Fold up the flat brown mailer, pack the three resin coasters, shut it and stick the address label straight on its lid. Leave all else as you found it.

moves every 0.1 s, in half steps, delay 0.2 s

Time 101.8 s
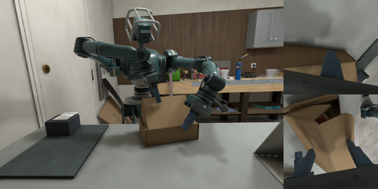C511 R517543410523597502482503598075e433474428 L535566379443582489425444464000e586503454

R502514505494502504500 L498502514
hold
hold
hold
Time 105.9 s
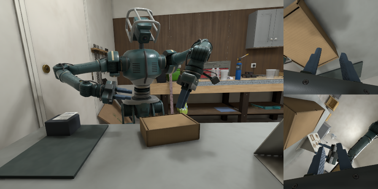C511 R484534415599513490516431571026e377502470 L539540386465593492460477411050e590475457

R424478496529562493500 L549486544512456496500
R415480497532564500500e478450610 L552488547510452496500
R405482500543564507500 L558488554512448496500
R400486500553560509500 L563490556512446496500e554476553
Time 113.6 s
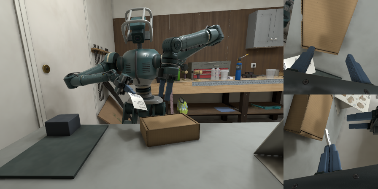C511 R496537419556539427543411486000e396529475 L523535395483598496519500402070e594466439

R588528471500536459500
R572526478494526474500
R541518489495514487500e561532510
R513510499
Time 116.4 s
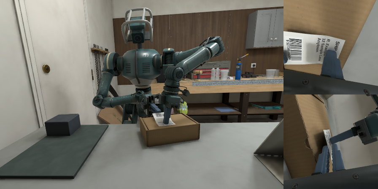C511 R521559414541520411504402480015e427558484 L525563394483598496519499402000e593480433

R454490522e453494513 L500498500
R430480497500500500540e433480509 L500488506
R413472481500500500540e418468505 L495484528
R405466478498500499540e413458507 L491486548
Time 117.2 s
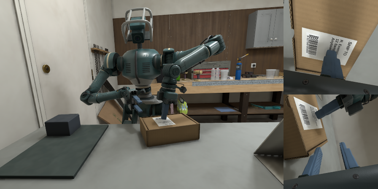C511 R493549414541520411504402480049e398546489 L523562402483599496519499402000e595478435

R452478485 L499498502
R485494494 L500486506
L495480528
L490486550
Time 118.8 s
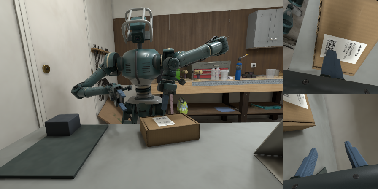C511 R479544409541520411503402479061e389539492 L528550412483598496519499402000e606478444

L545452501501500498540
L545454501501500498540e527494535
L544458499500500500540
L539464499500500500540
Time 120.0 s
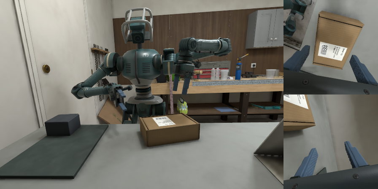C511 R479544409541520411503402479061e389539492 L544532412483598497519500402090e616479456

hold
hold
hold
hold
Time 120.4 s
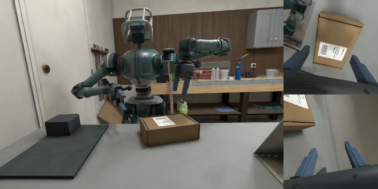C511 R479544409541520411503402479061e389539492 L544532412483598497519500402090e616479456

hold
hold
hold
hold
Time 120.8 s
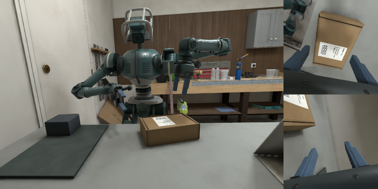C511 R479544409541520411503402479061e389539492 L544532412483598497519500402090e616479456

done
